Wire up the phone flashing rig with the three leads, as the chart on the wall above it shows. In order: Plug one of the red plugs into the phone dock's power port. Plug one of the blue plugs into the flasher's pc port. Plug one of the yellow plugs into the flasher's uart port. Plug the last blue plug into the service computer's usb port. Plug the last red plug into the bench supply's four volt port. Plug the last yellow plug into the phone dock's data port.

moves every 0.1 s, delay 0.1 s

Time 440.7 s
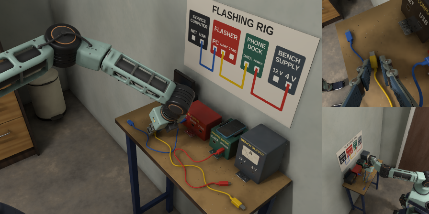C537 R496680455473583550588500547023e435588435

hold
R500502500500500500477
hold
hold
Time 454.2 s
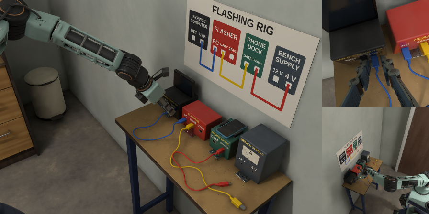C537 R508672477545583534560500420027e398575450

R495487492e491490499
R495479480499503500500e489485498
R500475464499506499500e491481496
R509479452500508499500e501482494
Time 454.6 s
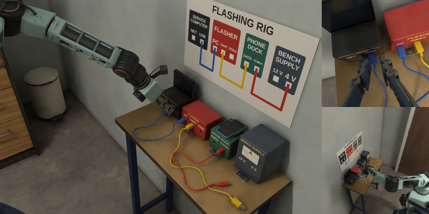C537 R506667472546583532558500419023e395571449

R519490444500510499500e513492495
R527497439500512499500e521499495
R528500439500512499500e527502494
R528500439500512499500e529503493
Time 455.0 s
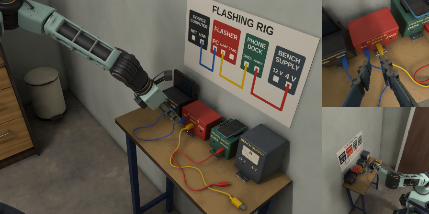C537 R515662445552582525544499410023e403566446

R528500440500512499500e529505493
R528500440500513499500e531506491
R528500438500513499500e532506489
R527503441500512499500e534509487
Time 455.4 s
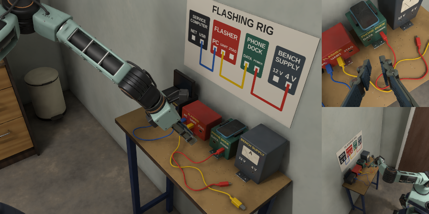C537 R526661419557581515526499403023e416569442

R524509448500510499500e531512488
R519514458500509499500e526515490
R511517473500506499500
R505514487
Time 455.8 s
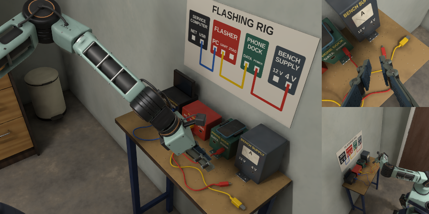C537 R535665399559580508513500401023e427573438

R502507495
hold
hold
hold
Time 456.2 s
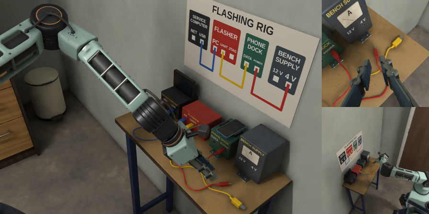C537 R536669396560580506511499401023e429576437

R508505500
R517512500500499500500
R521521501
R519525501500499499500
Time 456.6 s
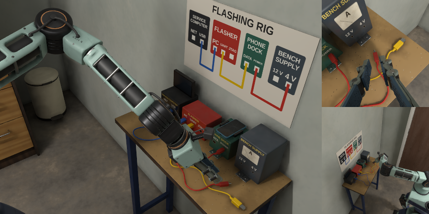C537 R541672395559580507512499401023e432578435

R512521501500499499500
R505515501
R502506501
hold
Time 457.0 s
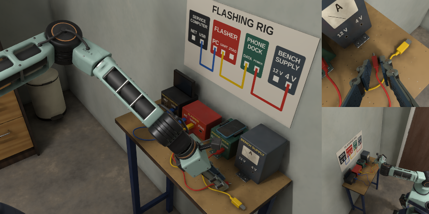C537 R546680396560580507513499401023e437585433

R500502500500500500477
hold
R500501500
hold
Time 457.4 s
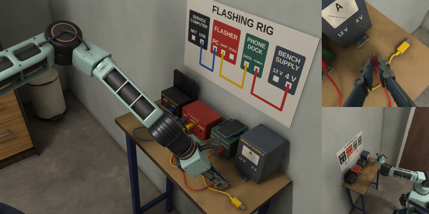C537 R546680396560580507513499401012e437585433

hold
hold
hold
hold
R502491500500499500500
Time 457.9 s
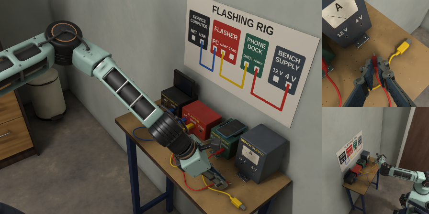C537 R546680396560580507513499401011e437585433

R506481499500496500500e502492497
R511473498501490500500
R515475498501484500500
R517483497501479500500
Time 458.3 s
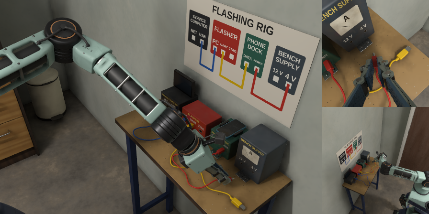C537 R548673396559580511520499402011e439582431

R515496497500477500500
R517504497500478500500
R519508498501482500500
R517508499501488500500
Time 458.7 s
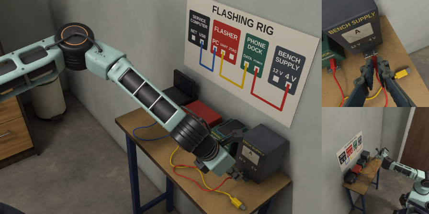C537 R555670394552580529550499413011e450583419

R512506501500494499500
R505503502
hold
hold
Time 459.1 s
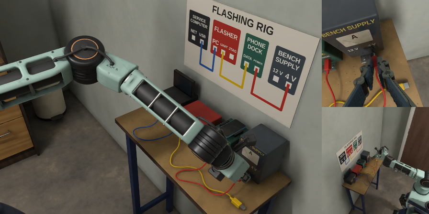C537 R561672394549580535560499420011e456587412

hold
R503500502
R506500503
R507500503
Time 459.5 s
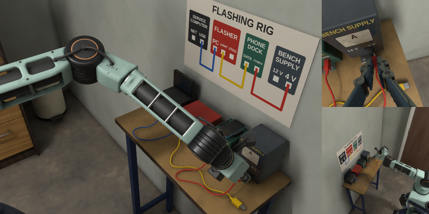C537 R561673395549580535560499420011e456588412

R507499504
R506500504
R505500504
R506500504
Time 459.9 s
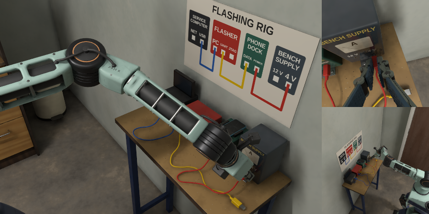C537 R564673396548580535560499420011e457588411

R508500506
R510500507
R511500508
R509500506
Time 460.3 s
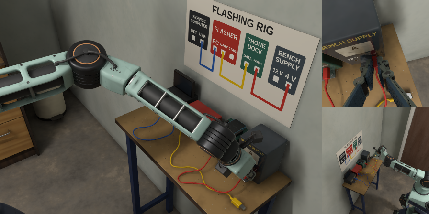C537 R566673397548581535560499420011e457589409

hold
hold
R504500503
R500500500
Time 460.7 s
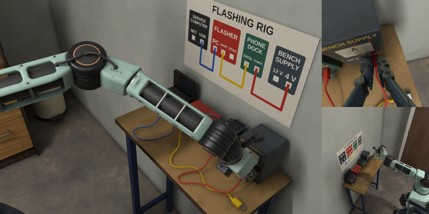C537 R566673397547581535560500420011e458589409

R499500499
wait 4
R499499499
R499499498
hold
hold
R499499498500500500514
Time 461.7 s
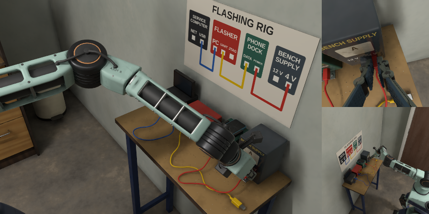C537 R566673397549580535560499420011e457589410

R499499498500500500512
hold
hold
R497496499500501500503
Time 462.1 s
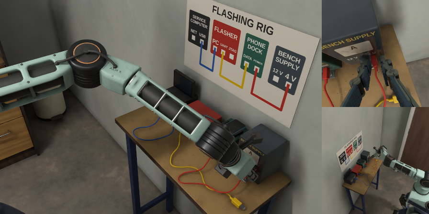C537 R565672397549580535560499420023e457588410

R492488496500503500500e493493510
R486479493500508500500
R481476491500515501500
R480479491500522501500
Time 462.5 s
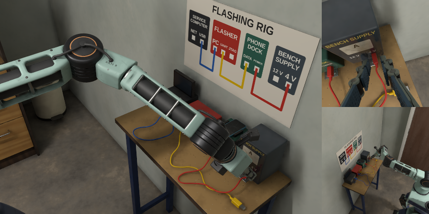C537 R561666394552580531552499415026e451582417

R485487493500525500500
R492495496500526500500
R495499497500527501500e477502523
R495500498499528501500
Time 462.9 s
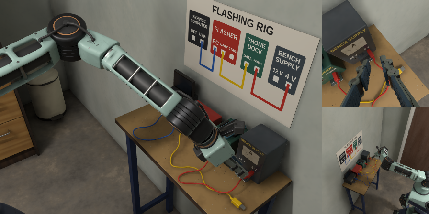C537 R556661392559579514522500403026e443578426

R495501499499527500500
R496500499499527499500
R496500498499527500500
R496501499500527500500
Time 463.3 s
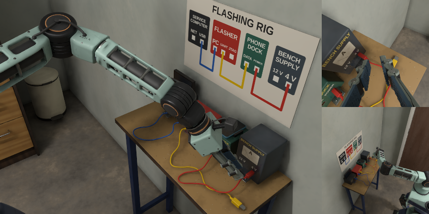C537 R553661391560580489482500402026e435581434

R496501498500527500500e493534509
R494504498500527499500e498537505
R491510497500527499500e500536501
R490515497500524500500
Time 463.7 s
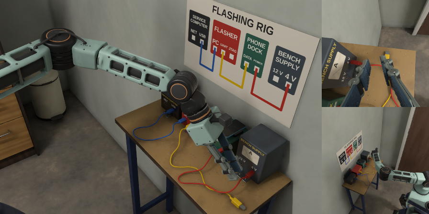C537 R551662390549579464441500419026e432597438

R490517497500519500500
R492513497500511500500
R496507499500505500500
hold
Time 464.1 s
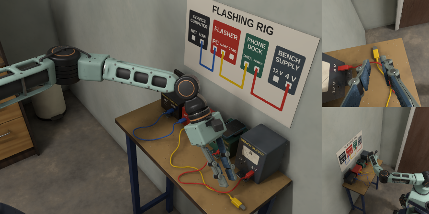C537 R547668389539579453424500435026e433604436

hold
hold
hold
hold
R501500501
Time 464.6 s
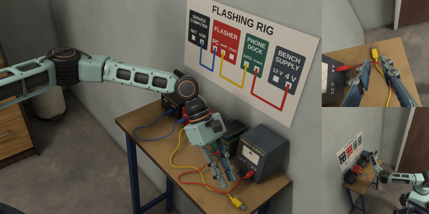C537 R547668389539579453423500436026e433604436

hold
hold
hold
R507502492503501502500
R514506483505502504500
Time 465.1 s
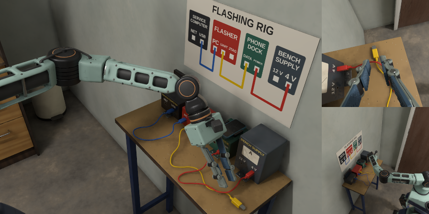C537 R547668390539579453423500436026e433604436

R516518480504502504500
R513528486503501503500
R507527493
R502518497
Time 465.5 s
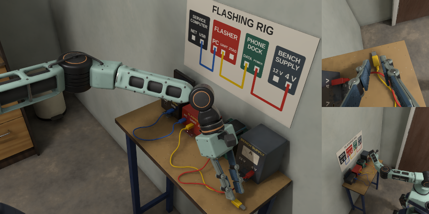C537 R553677382533584457421499438026e445606426

R500508500
hold
hold
R500502500500500500490
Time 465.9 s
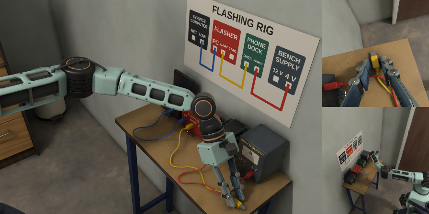C537 R554680382533584457421499438026e445607426

R500502500500500500490
R500502500500500500490
R499501500500500500482
hold
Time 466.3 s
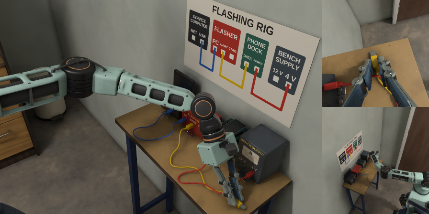C537 R554680382534584457421500438016e444607426

R500501500
hold
hold
hold
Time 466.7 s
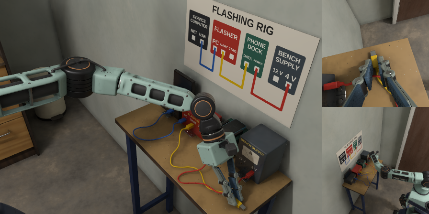C537 R554680382534584457421500438014e444607426

hold
R494495494500499500500
R485489488500497500500
R470485483500491500500
R457486481500486500500
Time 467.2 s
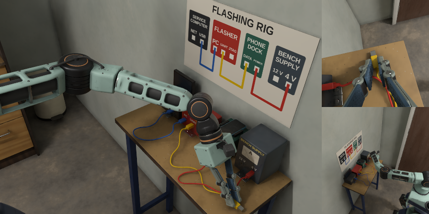C537 R550678379535584458423500436014e442605429

R447488489500482501500e464459527
R444489502499478501500e461456523
R449489518499475501500e460460519
R455488530499473501500e459467516
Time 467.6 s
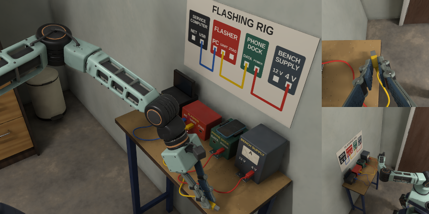C537 R526672377547584472447501415014e422583443

R469489538499473501500e465480512
R481490543500473501500e474490508
R493491545500473501500e483495505
R502492546500472501500e493498502
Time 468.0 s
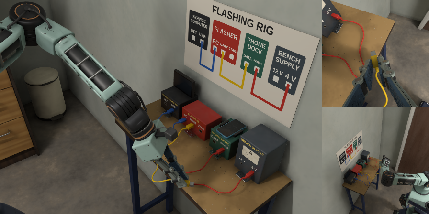C537 R514667394554584492485500401014e409577447

R512495544500472501500e506501498
R519499540501472500500e517505495
R524502537501473500500e525508492
R526504535501473500500e529510490
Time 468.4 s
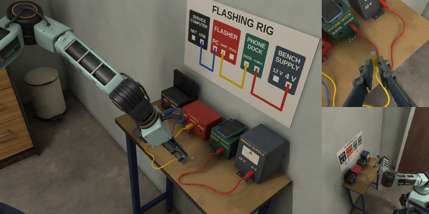C537 R518666410553584511521499402014e411577447

R528511533501476500500e533513487
R530517529501480500500e533518486
R526515522501486500500e528517487
R517510513501493499500
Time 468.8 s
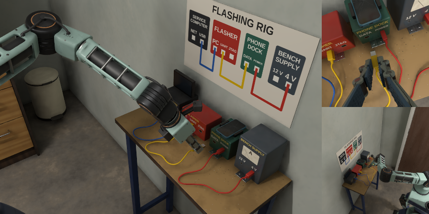C537 R531670424545585528554500416014e424583441

R508504506501498499500
hold
hold
hold
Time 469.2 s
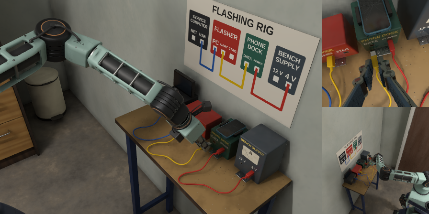C537 R536673427544584532559500419014e429586439

R503500502
R506500503
R507500504
R507499504
